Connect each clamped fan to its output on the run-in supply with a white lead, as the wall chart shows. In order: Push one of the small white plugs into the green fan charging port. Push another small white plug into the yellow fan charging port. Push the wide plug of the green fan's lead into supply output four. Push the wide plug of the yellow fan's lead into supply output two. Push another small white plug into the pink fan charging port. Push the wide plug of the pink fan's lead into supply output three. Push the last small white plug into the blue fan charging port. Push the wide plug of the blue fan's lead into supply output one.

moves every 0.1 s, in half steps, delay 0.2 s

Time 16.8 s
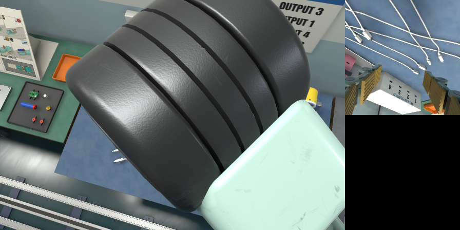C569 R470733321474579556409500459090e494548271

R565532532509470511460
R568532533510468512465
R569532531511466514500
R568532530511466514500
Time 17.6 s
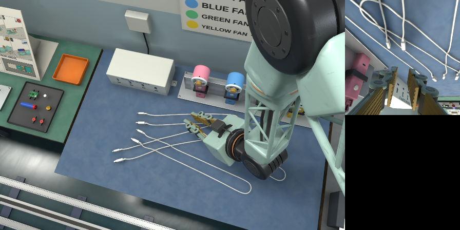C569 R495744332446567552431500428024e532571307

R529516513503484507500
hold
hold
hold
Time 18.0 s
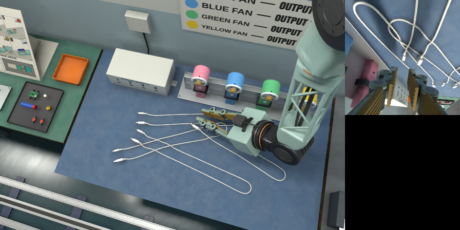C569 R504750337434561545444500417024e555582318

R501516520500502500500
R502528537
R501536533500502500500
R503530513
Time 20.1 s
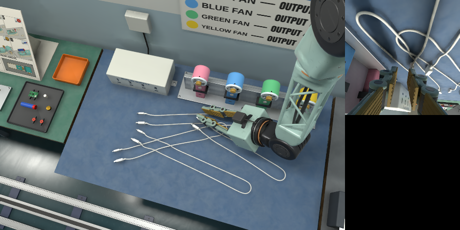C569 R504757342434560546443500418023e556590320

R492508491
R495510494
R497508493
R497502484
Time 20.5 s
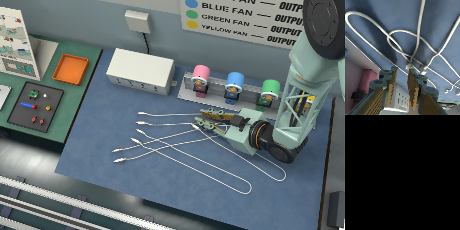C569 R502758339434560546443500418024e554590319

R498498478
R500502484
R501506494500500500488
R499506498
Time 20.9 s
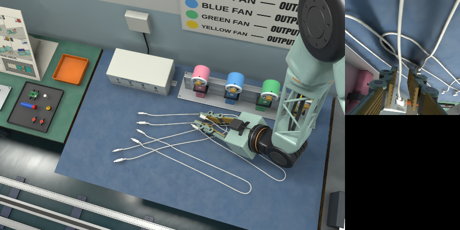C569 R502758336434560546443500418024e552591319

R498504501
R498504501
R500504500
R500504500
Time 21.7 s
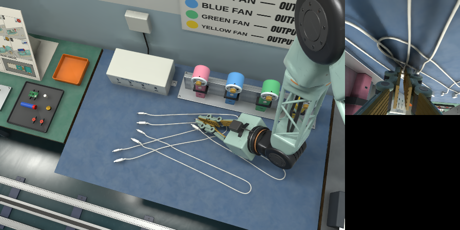C569 R502760336434560546443500418006e552594320

hold
hold
R500500500500500500522
hold
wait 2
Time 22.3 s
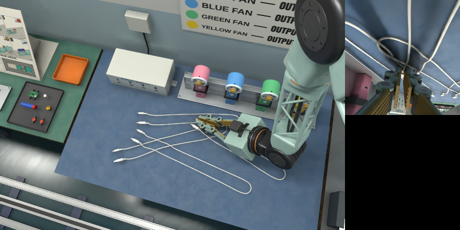C569 R502760336434560546443500418006e552594320

hold
hold
R499488498
R500466497
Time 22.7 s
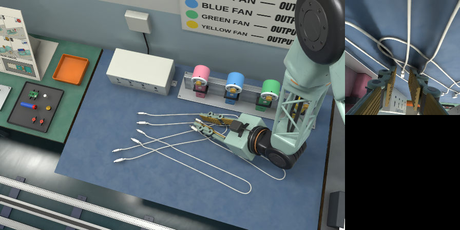C569 R502760336434560546443500418028e552594320

R503452497500500500496
R507452497
R507466497
R503482497500500500506
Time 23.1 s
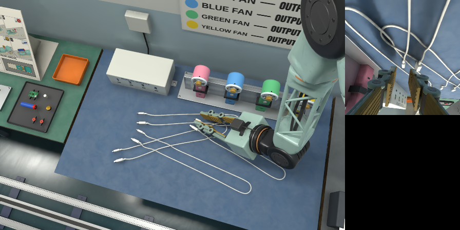C569 R502753335435560546443500418028e552588318

hold
R498502501
hold
hold
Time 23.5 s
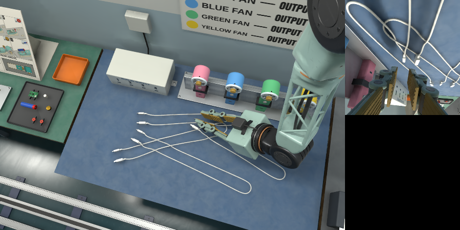C569 R503750335435560546443500418024e553583317

hold
hold
R485510497500494500500
R471520493500490500500
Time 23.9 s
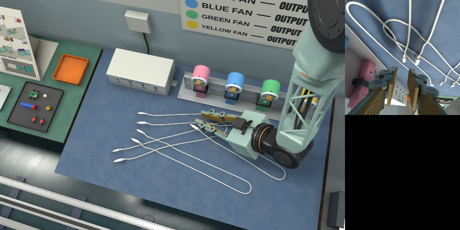C569 R503750335435560546443500418024e553583318

R468526492500490500500
R479524494500492500500
R489522496
R496520498
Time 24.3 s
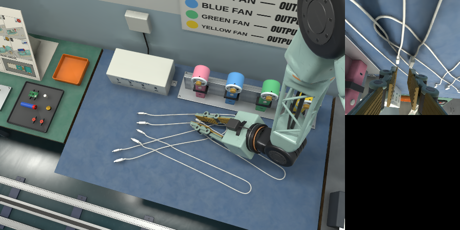C569 R498754334432560542447500415024e550586318

R499512498
hold
hold
hold
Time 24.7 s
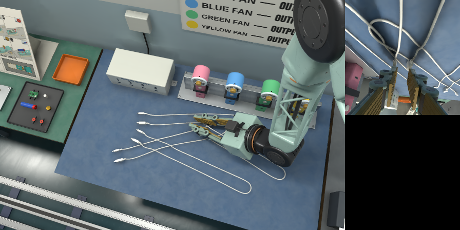C569 R497756333431560541449500414024e550590318

hold
R500504500
R501504502
R504502505
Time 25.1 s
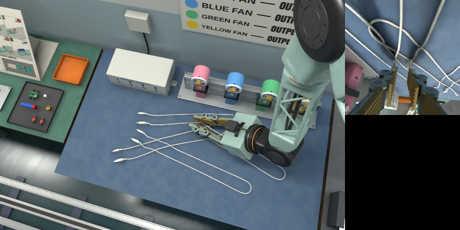C569 R497756333431560541449500414024e550590318

R505502509
R506502511
R507504512
R507508512
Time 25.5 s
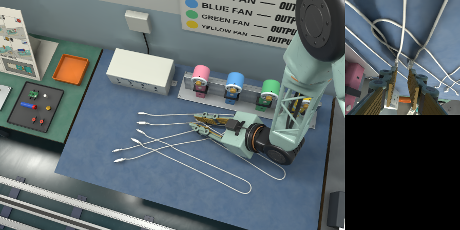C569 R498756334431560541449500414024e550589318

R504510512
R503512510
R505510509
R513504507
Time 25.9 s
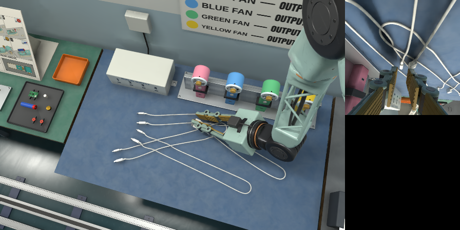C569 R499757337431560541449500414023e553589319

R520500509
R516502507
R505508503500500500488
R498508501
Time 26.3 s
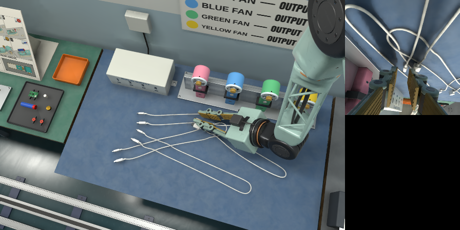C569 R502758339431560541448500414024e555590320

R498506501
R500504500
R501506502
R501508502
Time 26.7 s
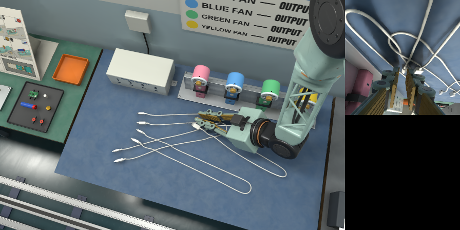C569 R502759339431560541449500414013e556591320

R501508502499500498487
hold
hold
hold
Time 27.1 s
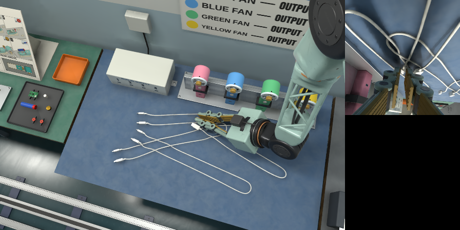C569 R502760338431560541449499414006e556592320

hold
hold
hold
hold
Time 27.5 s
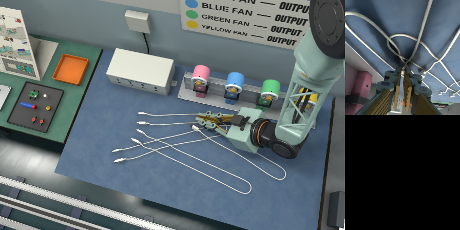C569 R502760339431560540449499414006e557592321

hold
hold
R500504503502500499522
hold
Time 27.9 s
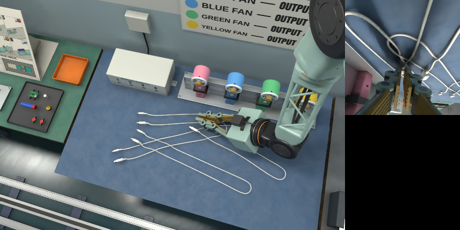C569 R502760339431560540449499414006e557592321

hold
hold
hold
hold
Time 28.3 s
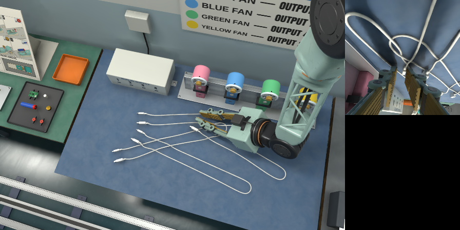C569 R502760339431560541449500414027e557592321

R500492500
R500470500
R502454499500500500495
R506450495
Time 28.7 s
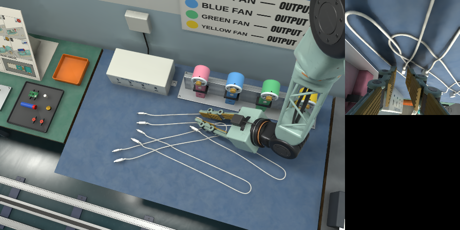C569 R502759339431560541449500414028e557592320

R507464497
hold
hold
hold
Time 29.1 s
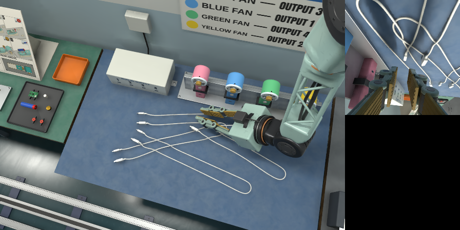C569 R503750338432560541449500414024e558582319

hold
hold
R500500500
hold
hold
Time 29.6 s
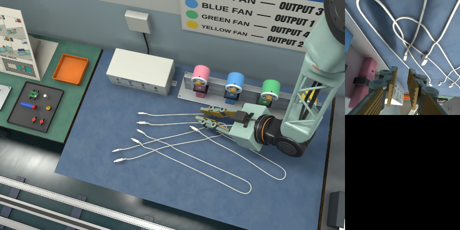C569 R503750338431560541449500414024e558582319

R504514517500502500500
R507530531
R506538526500502500500
R504532512
R501516502
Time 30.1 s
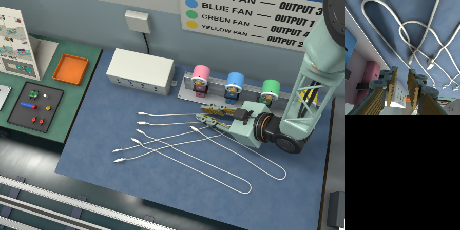C569 R504754342431560541448500414024e559585319

R500506500
hold
hold
R501502502
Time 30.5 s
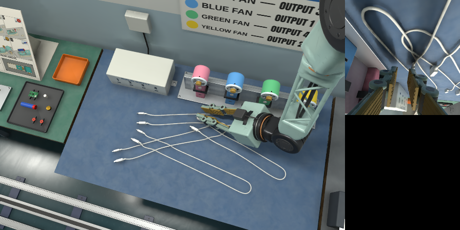C569 R504757343432560542448500415024e559589321

R500504500
hold
hold
R497502497
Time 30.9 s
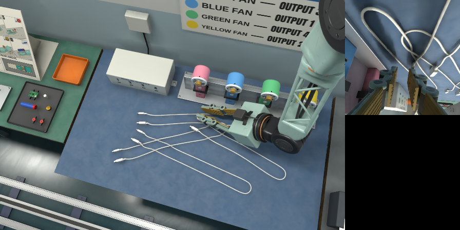C569 R504757343432560542448500415024e559589320

R495502491
R493502488
R493504488
R494506489
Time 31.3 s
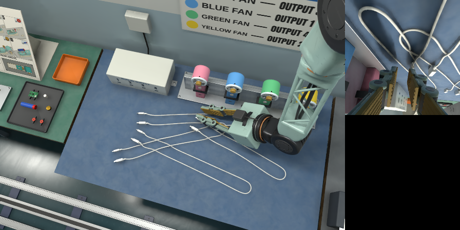C569 R504757342432560542448500415023e559589320

R494508489
R492510491
R495510491
R497504484
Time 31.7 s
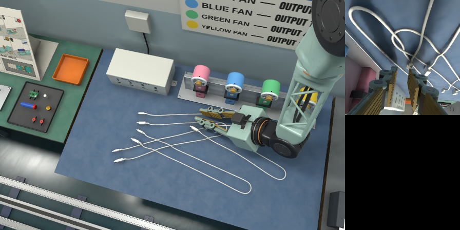C569 R502758340432560542448500415024e557590320

R500498477
R500502482
R499506493500500500488
R498508501
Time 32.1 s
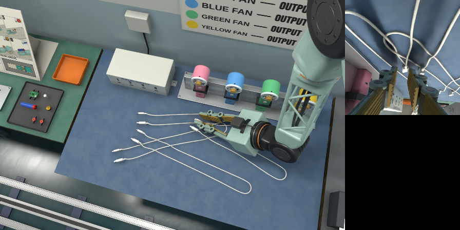C569 R502758336432560542448500415024e555591320

R498504501
R498504501
R500504500
R500504500
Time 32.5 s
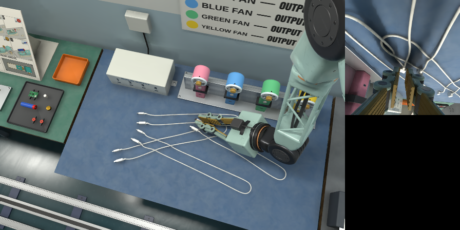C569 R502759336432560542448500415013e555592320

R500506500500500500493
R500504500500500500493
R500500500500500500494
hold
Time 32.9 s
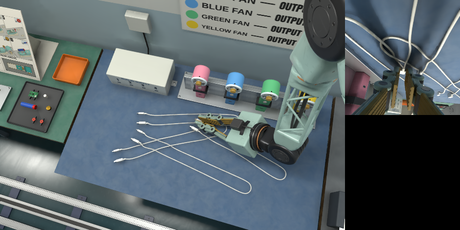C569 R502760336432560542448500415012e555593320

hold
hold
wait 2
R500482500500510500500
R500462500500522500500
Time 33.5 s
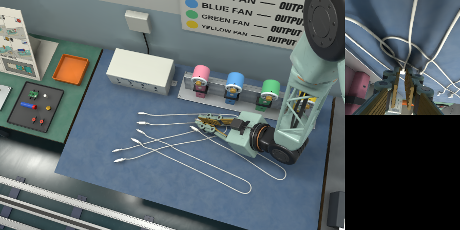C569 R502760336432560542448500415011e555593320

R507450499502532499500
R517452496503536497500
R533462494503540497500
R545474489504540499500
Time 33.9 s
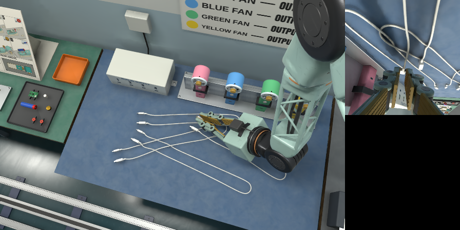C569 R503752336439560551435499424011e549587318

R558490486504542499500
R566498483506542498500
R572502480506542498500
R572502480505542496500
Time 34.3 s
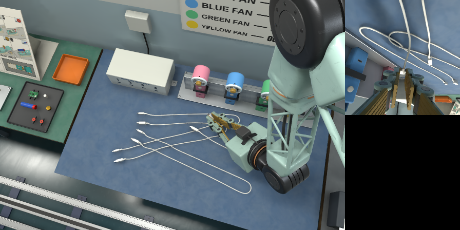C569 R513748333454560566418500443011e540585314

R571502483505542496500
R572502480505544496500
R572504480505544496500
R570502482505544496500
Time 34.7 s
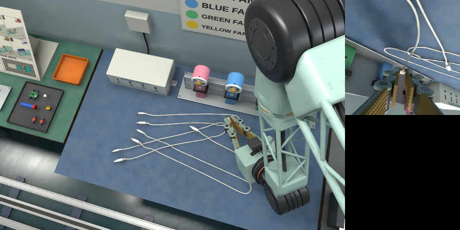C569 R528748329473559576406501467011e532590312

R568504486503544495500
R566506493503544495500
R556510506502544496500
R546512519502542496500
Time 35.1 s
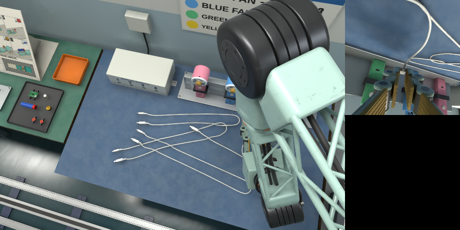C569 R542748326495558581400501493011e522596309

R530512527501536494500
R518510529499530496500
R507506518
R502502506499508498500
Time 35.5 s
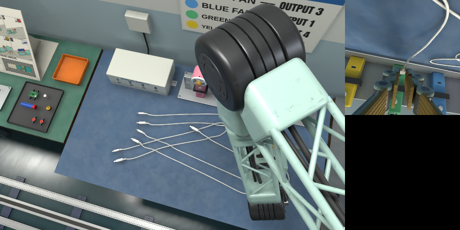C569 R551751330516557581402502518011e514596305

hold
hold
R501500507
R501500514
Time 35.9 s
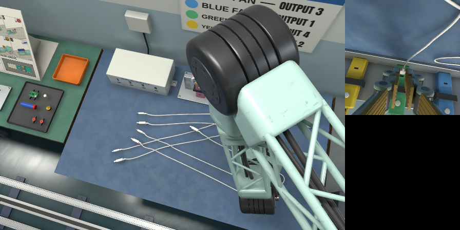C569 R551751332521557580403503524011e511594303

R503502516
R503502516498498501500
R504500515
R504500515
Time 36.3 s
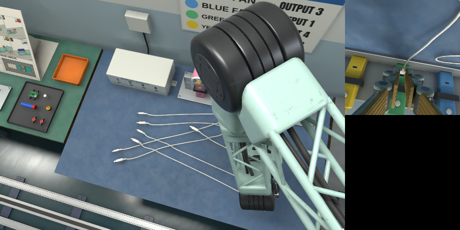C569 R552752334521557579403503524011e513593304

R502498512
R503500510
R503500510
R503500510
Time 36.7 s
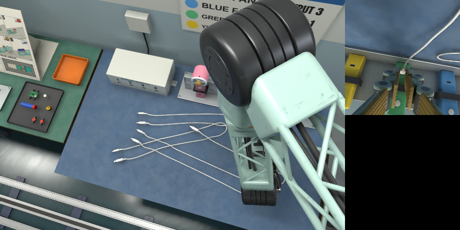C569 R552752337520557579403503523011e516592305

R502500509
R503500510
hold
hold
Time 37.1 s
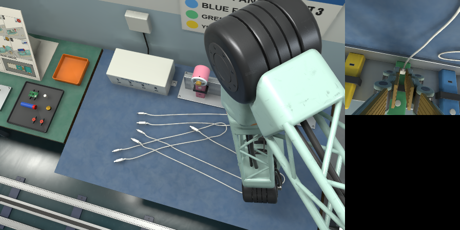C569 R553752338520558579403503523011e518591306

R501500507
hold
hold
R503502510
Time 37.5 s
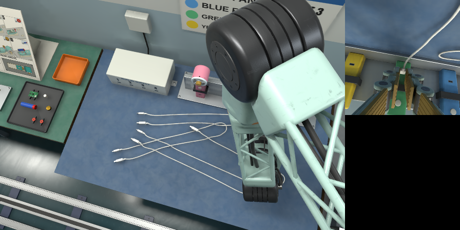C569 R553751338520558579403502523011e518591306

R503502513
R504502515
R502502512
hold
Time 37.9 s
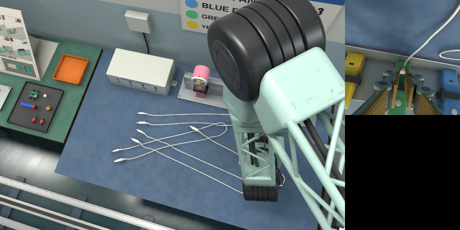C569 R553752339520558579403502523011e519591306

hold
R501500504
R500500503
R499500498
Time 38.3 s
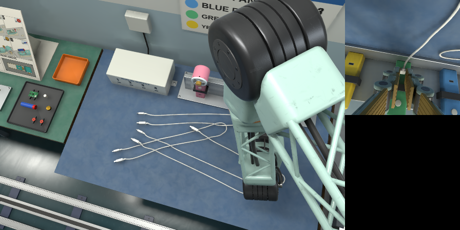C569 R553752339520558579403502523011e519590306

hold
R500500497502500499500
R500500497
hold
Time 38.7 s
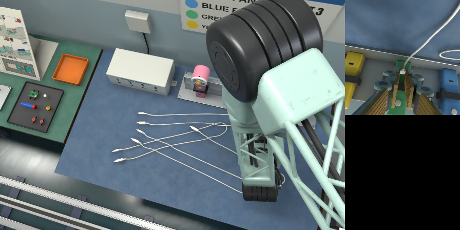C569 R553752339520557579403502523011e518591306

hold
hold
R499500498500500500514
R499500498500500500511
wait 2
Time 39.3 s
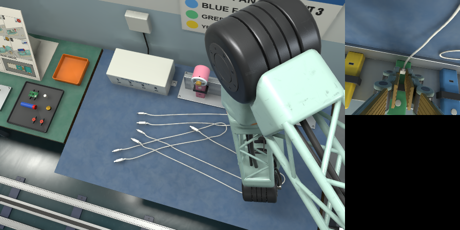C569 R553752339520557580403503523011e518592306

hold
hold
R500496497498498501500
R495480484497490500500
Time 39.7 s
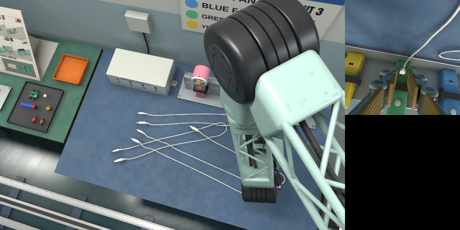C569 R553752339520557580403503523023e517592306

R486464467499478498500
R467460465500468500504
R449468475500462503500
R427482495500460503500
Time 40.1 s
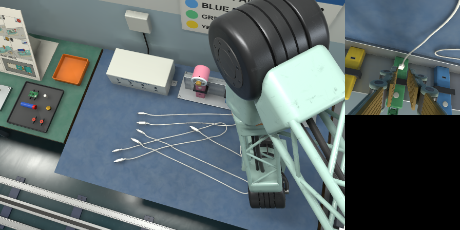C569 R551746334513558581401504513023e519589306

R411494508498460501497
R403504517498458501500
R400504517500458503500
R402504515498458504500
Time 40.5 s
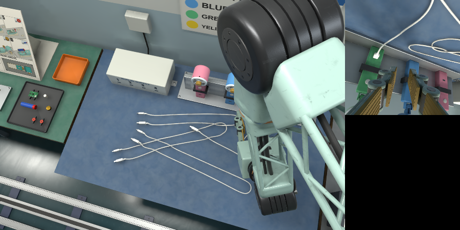C569 R535743334492558581401504487025e522585307

R400504517497456503500
R401504518497456503500
R401502518498456504500
R399502515495456504500
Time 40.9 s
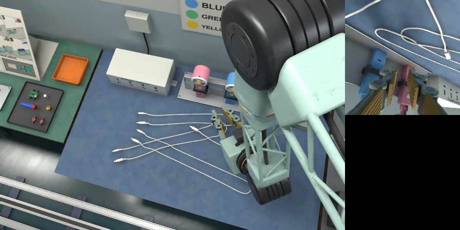C569 R514744337471559575408504461024e523583306

R400502514495454504500
R402502515495454504500
R403504517495456504500
R403502517496456501500
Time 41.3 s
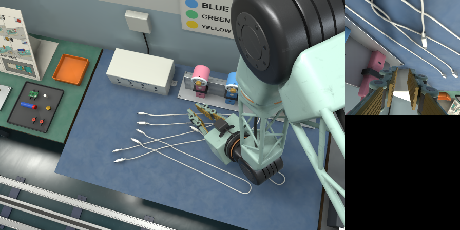C569 R494745341451559564423504437024e526579307

R403502514496456501500
R405502516496456501500
R405502516497458503500
R406508514497458503500
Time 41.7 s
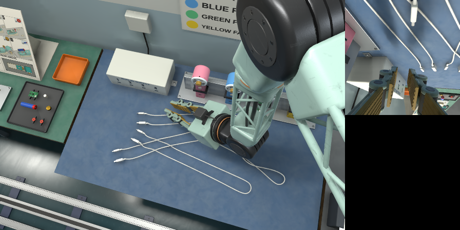C569 R473746344435560547443503418024e527577307

R410516513496458501500
R426522511496464501500
R447522507498474501500
R473514501498486501500
